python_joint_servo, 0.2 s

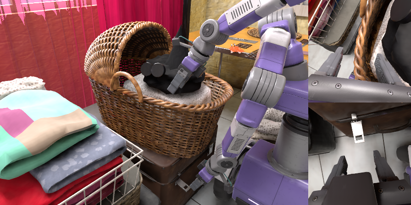R joints -13 110 -33 88 74 -13 37, 316 -253 309, 0 -44 -90, -100 -2 0, 60. L joints -47 69 17 82 120 -28 27, 350 -365 727, 26 -43 -87, -95 -30 -14, 70. Torso joints 35. Camera 965 124 1081, -63 -62 -47, -70 72 -1
right.servo_j([-0.219, 1.912, -0.573, 1.542, 1.297, -0.223, 0.641])
right.gripper.move(0.060)
left.servo_j([-0.812, 1.201, 0.304, 1.433, 2.095, -0.487, 0.474])
left.gripper.move(0.070)
torso.move(0.035)

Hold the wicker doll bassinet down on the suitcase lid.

right.servo_j([-0.220, 1.888, -0.562, 1.570, 1.261, -0.235, 0.665])
left.servo_j([-0.812, 1.189, 0.309, 1.433, 2.110, -0.496, 0.460])
torso.move(0.014)
